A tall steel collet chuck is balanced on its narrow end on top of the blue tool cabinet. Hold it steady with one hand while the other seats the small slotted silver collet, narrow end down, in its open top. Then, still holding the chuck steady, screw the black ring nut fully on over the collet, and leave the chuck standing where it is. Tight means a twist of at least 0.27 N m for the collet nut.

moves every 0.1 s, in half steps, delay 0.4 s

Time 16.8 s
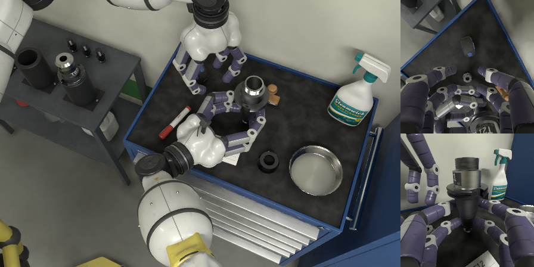C564 R532738382574516565566500425054t529461735i529541735m471532733r471470733e504665231 L506731406500600499588501547058t529542734i529458734m471458735r471542735e392663433

L500502500
hold
hold
L500514500
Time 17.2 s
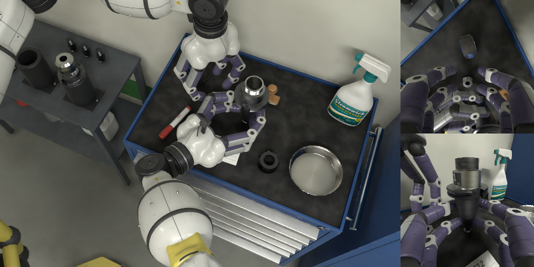C564 R532738382574516565566500425054t529461735i529541735m471532733r471470733e504665231 L506735406500600498588500547058t529542734i529458734m471458735r471542735e391665434

L501530498
L501544498
L500546500
L500536500
L500520500e496502502
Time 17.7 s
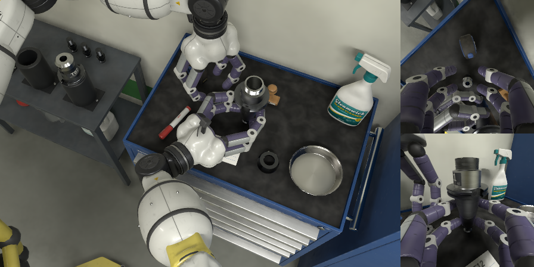C564 R532738382574516565566500425054t529461735i529541735m471532733r471470733e504665231 L506738406500600498588500547058t529542734i529458734m471458735r471542735e391666434

L500508500
hold
L500500500
Lt500488500i500511500m500512500r500487500
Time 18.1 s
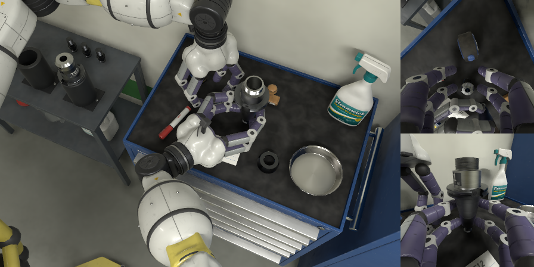C564 R532738382574516565566500425054t529461735i529541735m471532733r471470733e504665231 L506746406500600498588501547058t529542734i529458734m471458735r471542735e391669435

hold
Lt500488500i500511500m500512500r500487500
Lt500495500i500504500m500505500
Lt500497500i500504500m500501500r500500499
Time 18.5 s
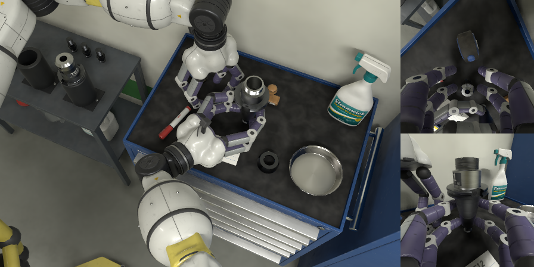C564 R532738382574516565566500425054t529461735i529541735m471532733r471470733e504665231 L506747406501600498588500547054t529539735i529460734m471460735r471540735e391669435

Li500501500m500503499r500495499
Lt500496498i500506498m500509497r500490496
Lt500493497i500511496m500514495r500484495
Lt500491496i500514495m500517494r500481493
Lt500494498m500517494r500482494
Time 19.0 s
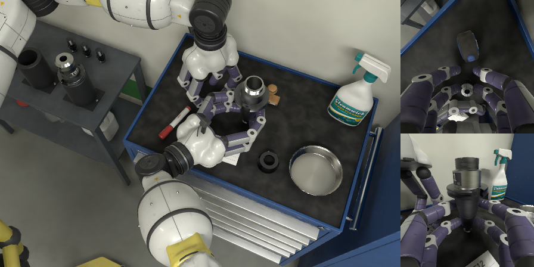C564 R532738382574516565566500425054t529461735i529541735m471532733r471470733e504665231 L506747406501600498588500547031t529527734i529471734m471470735r471531735e391669435

hold
L500494500t500508504i500490505m500503500r500498500
L500486500t500509504
L500472500i500490504m500504500
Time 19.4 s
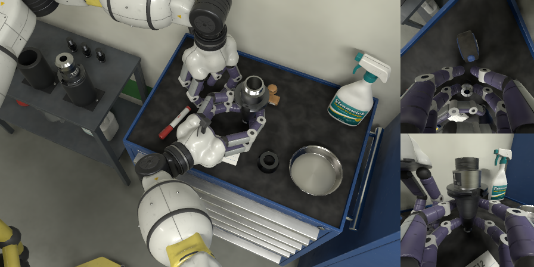C564 R532738382574516565566500425054t529461735i529541735m471532733r471470733e504665231 L506747406500600498588500547009t529518731i529484730m471471734r471528734e391669435

L500456500r500496499
L500438500m500506499r500495499
L500424500r500498499
L500410500m500501500r500501500
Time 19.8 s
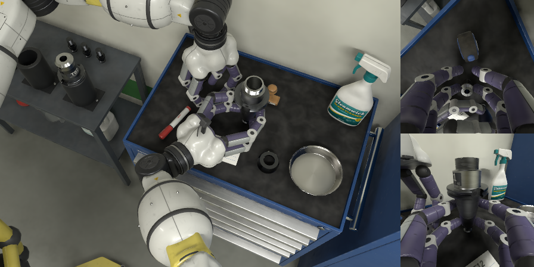C564 R532738382574516565566500425054t529461735i529541735m471532733r471470733e504665231 L506743406501600498588500547027t529526735i529474734m471471735r471529735e391668435

Rm500492498r500508497 L500400500m500499500r500501500e510454482
L500394500e511448478
L500394500
L504394498m500499500
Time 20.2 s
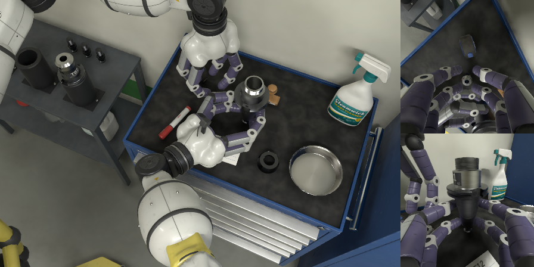C564 R532738382574516565566500425054t529461735i529541735m471532733r471470733e504665231 L506728406501600498588500547028t529527735i529473734m471475734r471526734e391663433

L511394494
L529412482
L556436466e563452446
L575464454e569444433
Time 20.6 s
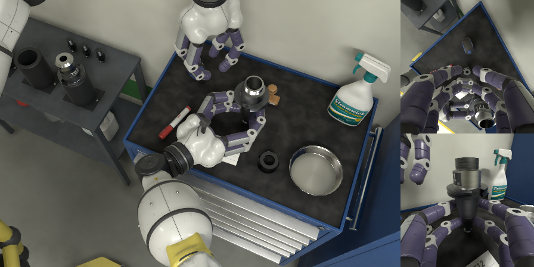C564 R532738382574516565566500425054t529461735i529541735m471532733r471470732e504665231 L506701406501600497588500547028t529527735i529473734m471474735r471526734e393653429

L580490451e568460434
L572504457e560482446
L559512466
L541508475
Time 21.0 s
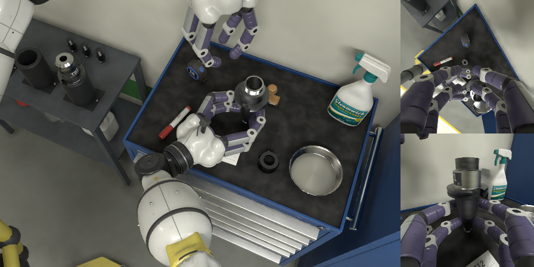C564 R532738382574516565566500425054t529461734i529541735m471532733r471470732e503665232 L516689400500600497588501547028t529527735i529473734m471473735r471526734e405642418

L526506483
L516504490
hold
L503500500
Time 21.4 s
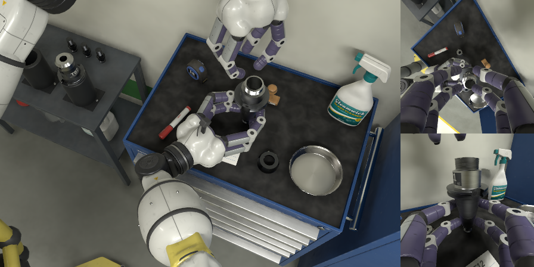C564 R532738382574516565566500425054t529461734i529541735m471532733r471470732e503665231 L528690392499600498588502547028t529527735i529473734m471473735r471526734e417640407

Ri500481495
hold
L495500503t500512500i500488500m500488500r500512500
L485498508t500513500i500487500m500487500r500513500
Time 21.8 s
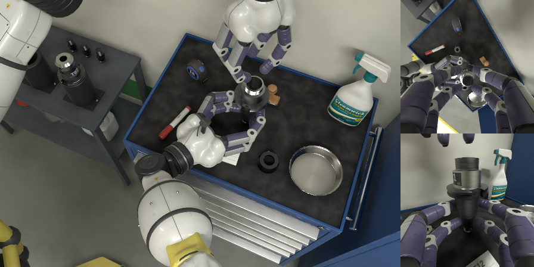C564 R532738382574516565566500425054t529461734i529541735m471532733r471470732e504665231 L531690391500600498588501547028t529527735i529473734m471473735r471526734e418640406

L467494519
L448488532r500505500
L431488543
L418492551
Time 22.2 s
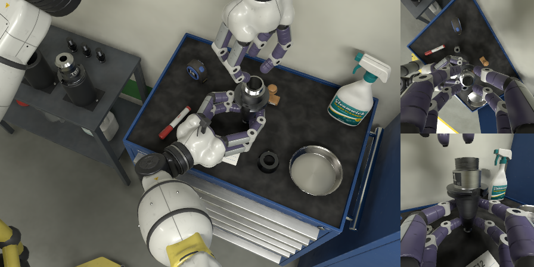C564 R532738382574516565566500425054t529461735i529541735m471532733r471470732e504665231 L529690391500600499588500547046t529536735i529465734m471465735r471535734e417640408

L423512549
L432546541
L454580529e452536543
L480600514e474540530
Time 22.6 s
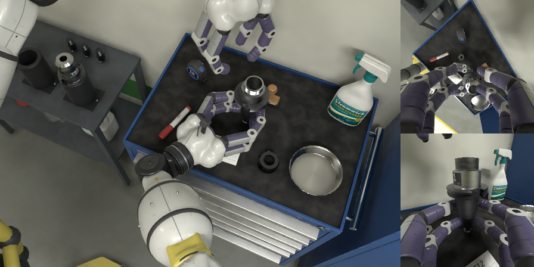C564 R532738382574516565566500425054t529461735i529541735m471532733r471470732e504665231 L513688402502600499588498547054t529540735i529460734m471460735r471540734e403641418

L496604502e492542522
L500606497e496544520
L500600497e494540519
L501594498e494538516
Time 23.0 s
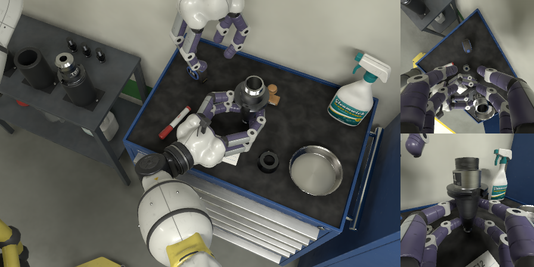C564 R532738382574516565566500425054t529461735i529541735m471532733r471470732e504665231 L505706406502600499588499547054t529540735i529460734m471460735r471540734e391648428

L501580498e494532513
L498564499
L500542500
L500530500
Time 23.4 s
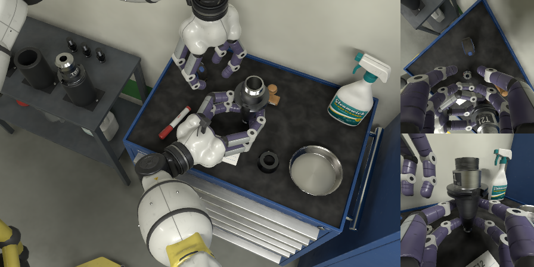C564 R532738382574516565566500425054t529461734i529541735m471532733r471470732e504665231 L505725406500600499588500547054t529540735i529460734m471460735r471540734e391657431

L500516500
hold
hold
hold
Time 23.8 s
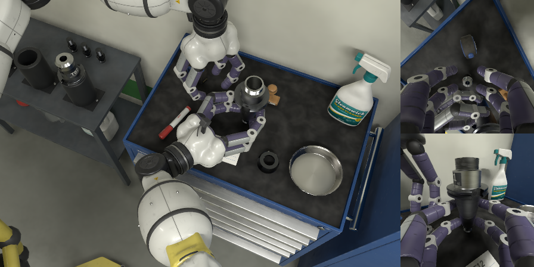C564 R532738382574516565566500425054t529461734i529541735m471532733r471470732e504665231 L505736406500600499588501547054t529540735i529460734m471460735r471540734e391661433

L500512500
L500526500
L500538500
L501542498
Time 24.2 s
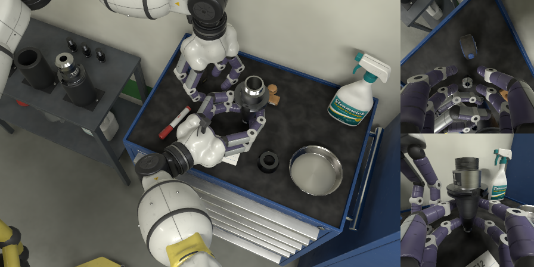C564 R532738382574516565566500425054t529461734i529541735m471532733r471470732e504665231 L505736406501600498588500547054t529540735i529460734m471460735r471540734e390662433

L501532498
L500518500
L500508500
hold
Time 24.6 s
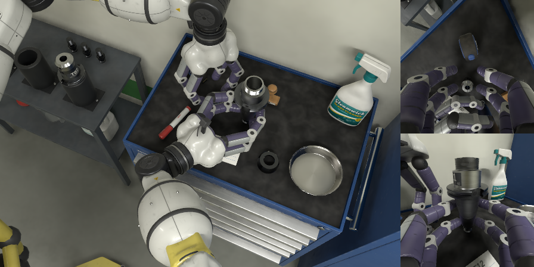C564 R532738382574516565566500425054t529461734i529541735m471532733r471470732e504665231 L505744406500600498588501547054t529540735i529460734m471460735r471540734e391665434

Ri500480494m500492499r500507498
Lt500494500i500506500m500506500r500494500
Lt500488500i500512500m500512500r500488500
Lt500488500m500512500
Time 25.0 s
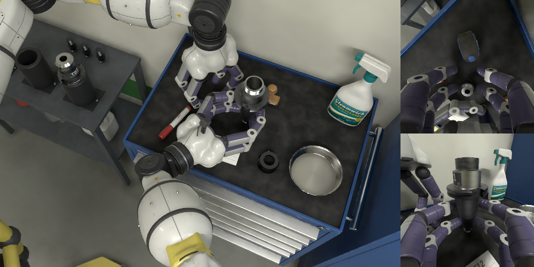C564 R532738382574516565566500425054t529461734i529541735m471532733r471470732e504665231 L506746406500600498588500547054t529540735i529460734m471460735r471540734e390666434

Lt500489500i500512500m500512500r500488500
Lt500496499i500506498m500507498r500493498
Lt500491495i500515494m500517493r500483493
Lt500485492i500524489m500529487r500471487
Lt500484492i500524489m500532486r500468486
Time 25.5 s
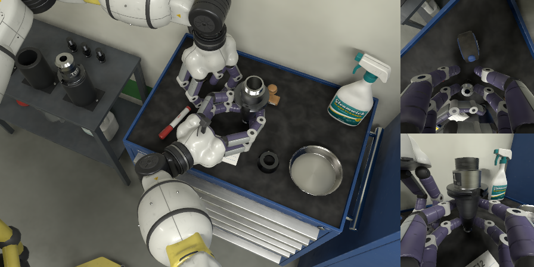C564 R532738382574516565566500425054t529461735i529541735m471532734r471470732e504665231 L506746406501600498588500547028t529526735i529472734m471471735r471530735e390666434

Lt500490496i500514494
Lt500497499i500505498m500528488r500472489
Lt500503501i500497501m500520492r500480492
Lt500508503i500489504m500512496r500488496
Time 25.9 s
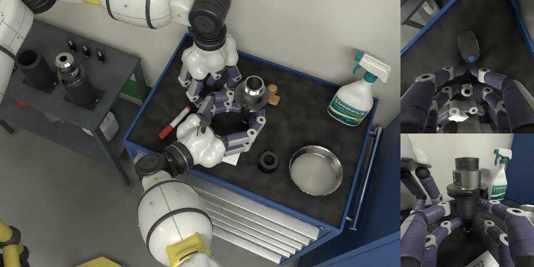C564 R532738382574516565566500425054t529461735i529541735m471532734r471470732e504665231 L506747406500600498588500547000t529514728i529491727m471472734r471529734e390666434

Lt500513505i500482507m500503499r500497499
Lt500509503i500487505m500507498r500493498
Lt500495498i500506497m500519493r500480493
Lt500482493i500524489m500531487r500468487
Li500523490m500532487
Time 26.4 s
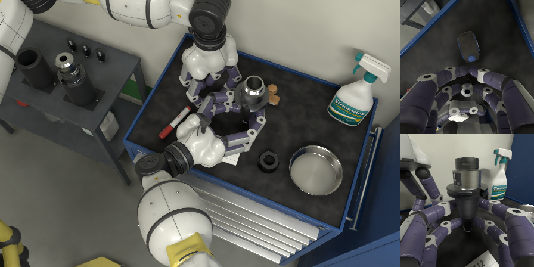C564 R532738382574516565566500425054t529461735i529541735m471532734r471470732e504665231 L506747406500600499588500547013t529521731i529482730m471471734r471529734e391666434

Li500513495
Lt500498499i500505499m500528489r500472489
Lt500503501i500497502m500520493r500480493
Lt500509503i500489504m500512496r500488496
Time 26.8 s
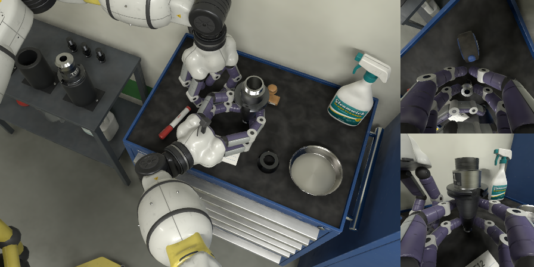C564 R532738382574516565566500425054t529461735i529541735m471532734r471470732e504665231 L506747406500600499588500547000t529513728i529492726m471472734r471528734e391666434

Lt500513504i500481506m500504499r500497499
Lt500509503i500487504m500507498r500494498
Lt500495498i500506498m500520493r500481493
Lt500483493i500524490m500531487r500468487
Lt500484493i500523490m500532486
Lt500491497i500514494m500531487
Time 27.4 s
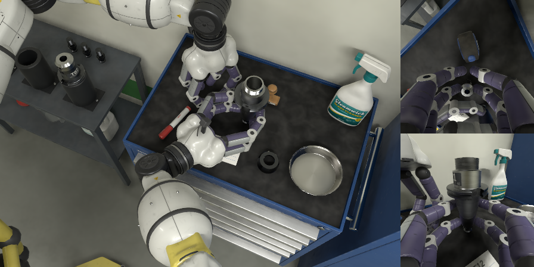C564 R532738382574516565566500425054t529461735i529541735m471532734r471470732e504665231 L506747406500600499588500547020t529524732i529479731m471471734r471530734e391666434

Lt500497499i500504498m500528489r500472489
Lt500503502i500496502m500520493r500480493
Lt500509503i500489504m500512496r500488496
Lt500514505i500482507m500503499r500496499
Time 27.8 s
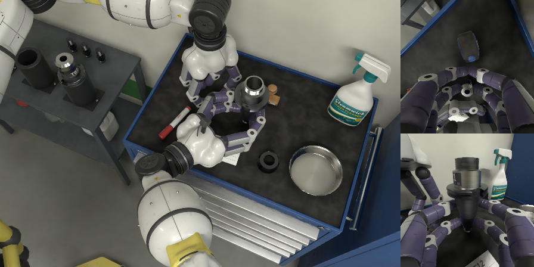C564 R532738382574516565566500425054t529461735i529541735m471532734r471470732e504665231 L506747406500600499588500547000t529513728i529492726m471472734r471529734e391666434

Lt500504501i500495502m500514495r500486495
Lt500490496i500513494m500527489r500473490
Lt500483493i500523490m500532487r500468487
Li500517492
Lt500495498i500508497
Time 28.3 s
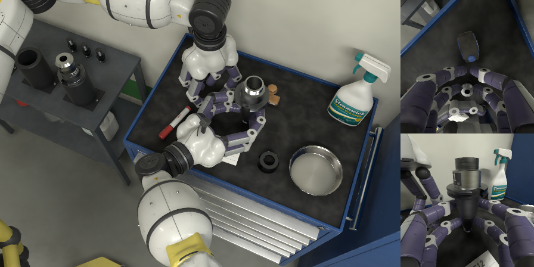C564 R532738382574516565566500425054t529461735i529541735m471532734r471470732e504665231 L506747406500600499588500547020t529524732i529479732m471471734r471530734e391666434

Lt500500501i500500501m500524491r500476491
Lt500506503i500492504m500516495r500484495
Lt500511504i500485506m500508498r500492498
Lt500509503
